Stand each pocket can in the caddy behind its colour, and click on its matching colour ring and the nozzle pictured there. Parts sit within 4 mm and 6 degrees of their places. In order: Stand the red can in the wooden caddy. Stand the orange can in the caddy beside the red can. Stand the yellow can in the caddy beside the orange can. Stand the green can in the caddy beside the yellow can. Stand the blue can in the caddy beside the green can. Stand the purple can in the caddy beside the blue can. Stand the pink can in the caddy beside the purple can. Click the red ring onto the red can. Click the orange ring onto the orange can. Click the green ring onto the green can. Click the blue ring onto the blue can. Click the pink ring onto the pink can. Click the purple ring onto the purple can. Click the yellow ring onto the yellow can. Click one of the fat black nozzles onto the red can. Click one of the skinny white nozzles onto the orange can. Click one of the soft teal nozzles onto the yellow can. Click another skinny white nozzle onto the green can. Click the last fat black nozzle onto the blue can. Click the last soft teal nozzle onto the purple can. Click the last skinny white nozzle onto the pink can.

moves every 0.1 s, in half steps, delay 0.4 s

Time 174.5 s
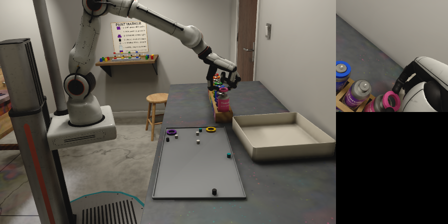C521 R561598550503600499600497501021t524538654i524595656m509564589r486561579l469559572e430494544

hold
R497498496
hold
R496498498
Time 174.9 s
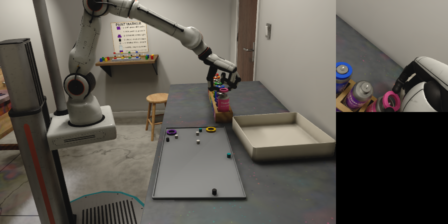C521 R561598550504600500600496501021t524538654i524595656m509564589r486561579l469559572e430494544

hold
hold
R498498499
R498500499
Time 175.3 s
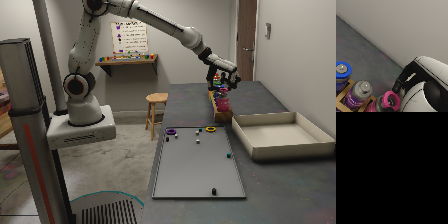C521 R561598550504600500600496501021t524538654i524595656m509564589r486561579l469559572e430494544

R499504497
R497510496
R496514498
R498512499
R500512500
R498510499
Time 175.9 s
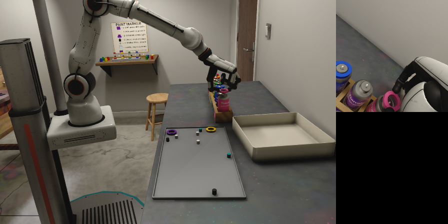C521 R561599550504600500600496501021t524538654i524595656m509564589r486561579l469559572e430494544

R497508501
R497504501
hold
hold
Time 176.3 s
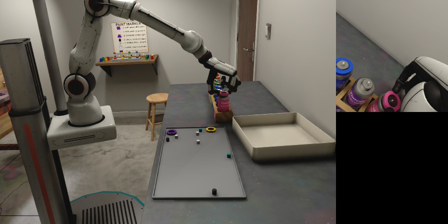C521 R561602550504600500600496501021t524538654i524595656m509564589r486561579l469559572e432494544

hold
R498500499t500502500i500498500
Rt500501500i500499500
Rt500499500i500501500
R496498498t500498500i500502500
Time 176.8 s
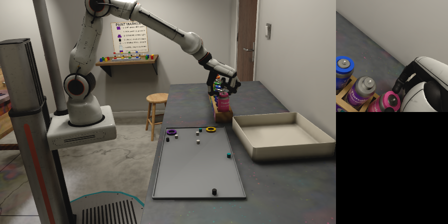C521 R561603550504600500600496501021t524538654i524595656m509564589r486561579l469559572e432494544

R496494498t500497500i500502500
R498490499i500502500
R498486499
R498486499t500499500m500498507r500499502l500499502
R499488497i500501500m500499508r500497509l501497508
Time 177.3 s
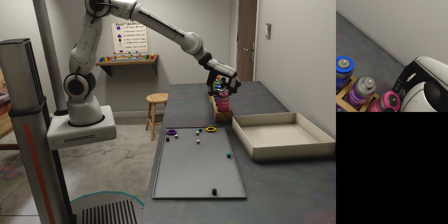C521 R561603550504600500600496501023t524537654i524597656m509564589r486561579l469559572e432494544

R499490497m500499508r500498506l501498506
Rm500500508r500496506l502497505
Rm500499507r500497505l501498504
R498498499m500499506
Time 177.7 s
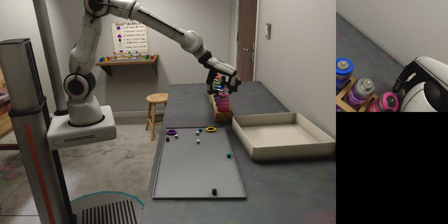C521 R561602550504600500600496501026t524534654i524599656m509564589r486561579l469559572e431494544

Rr500500503
Rt500504500i500497500m500500502r500501503l500501503
R496500498t500506500i500495500
hold
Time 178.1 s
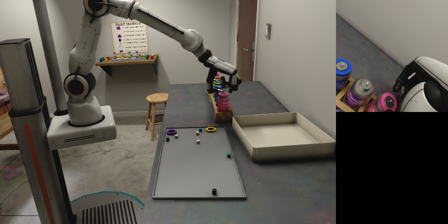C521 R561600549504600500600496501026t524534654i524599656m509562602r486556589l470555580e431494544

Ri500495500
hold
Rt500501500i500497500
R497500501t500502500
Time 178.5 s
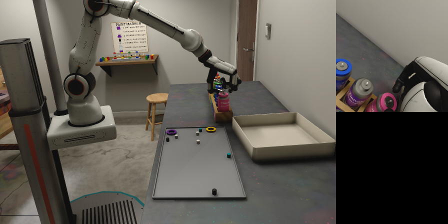C521 R561601549504600500600496501021t524537654i524597656m509562605r486557593l470555584e431494544

R497502501t500498500i500499500
R498508499t500501500i500497499m500500497r500501498l501501498
R498514499t500499500i500499500m499500500r499500500l501500500
R496522498t500503500i500498500m500500499r500500499l500500499
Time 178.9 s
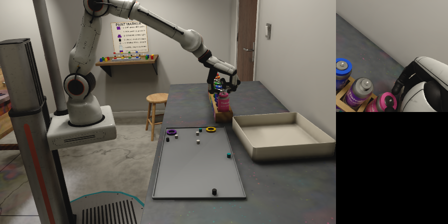C521 R561601549504600500600496501016t524540654i524593656m509562605r486557593l470555585e431494544

R496530500m500500496r500501496l500500497
R496538500t501501501r500500496
R496542500m500500495r500500496l501501496
R494542499m500500496r500501496l501501497
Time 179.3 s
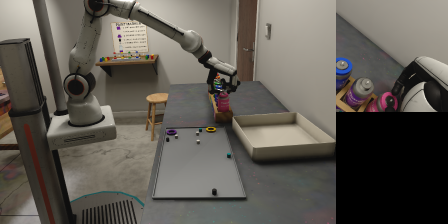C521 R561601549504600500600496501014t524540654i525590656m509562604r486557592l470556584e432494544

R494542499
hold
Rm500501499l500500499
hold
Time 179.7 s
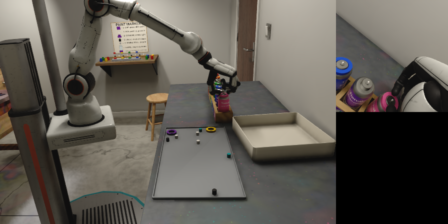C521 R561602549505600500600495501011t523543651i525588654m509562599r486557589l470556580e432494544

R494540499r499501499
R494528499t501497504i499504503m500500502r499500501l500500501
R494514499t500493504i498509503m500499506r500498504l500500502
R494502499t500490504i498512503m500500508r500499507l500500504
R495490497t500489504i498513503m500500503r500499507l500500504
R495476497t500489503i499511502m500500504r500500503
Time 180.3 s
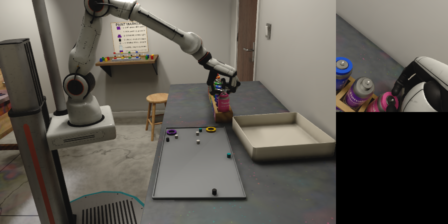C521 R561602549505600500600495501011t523543651i525588653m509563596r486559585l470557578e432494544

R491464496t500492501i500503500r500500502l501500502
R473458487500496500500t500499500i500499500
R451464477500494500500l501499501
R439482471500486500500l500499501
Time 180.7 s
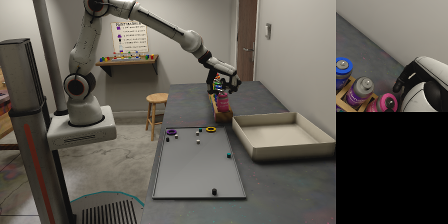C521 R560601549504600500600496501027t523534655i523601656m509562603r486557593l469557582e431494544

R433502468500476500500
R434518466501472503500t500501500
R438522468501470503500
R443526470501468503500l501500501
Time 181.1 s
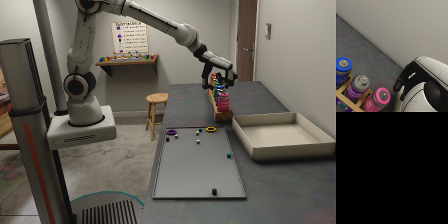C521 R554593546505600500600495504030t523531655i523601656m509562605r486557594l470556584e424491543

R445530471501466503500
R445532471502466501500
R445532471502466501500
R445534471500464500500
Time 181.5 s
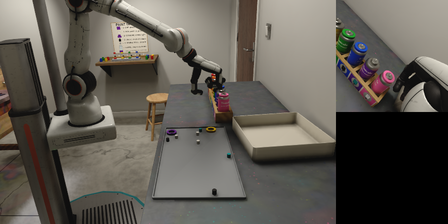C521 R541596540504600500597496522029t523532655i523601656m509562605r486557594l469556584e415489541

R445536471499464502500
R445538471501464503500
R441538470501464503500
R438542468500464504500
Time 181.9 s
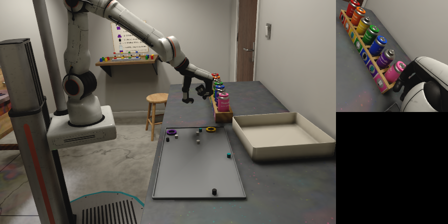C521 R528603533504600501587495549028t523532655i523601656m509562605r486557594l470556585e414489539

R433548468500466504500
R432554467501470503500
R434556466501480503500
R445550471500490504500
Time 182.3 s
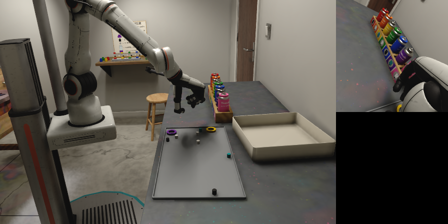C521 R516611527504600502571495570028t523532655i523601656m509562605r486557594l470556585e416490535

R460542481498496504500
R480528490
R491514496
hold
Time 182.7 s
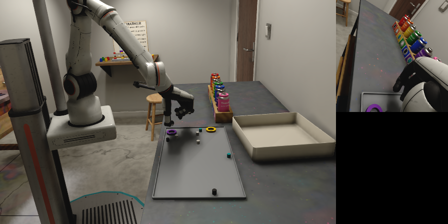C521 R502622520503600503557495582028t523532655i523601656m509562605r486557594l470556585e420491530

hold
hold
hold
R499500502
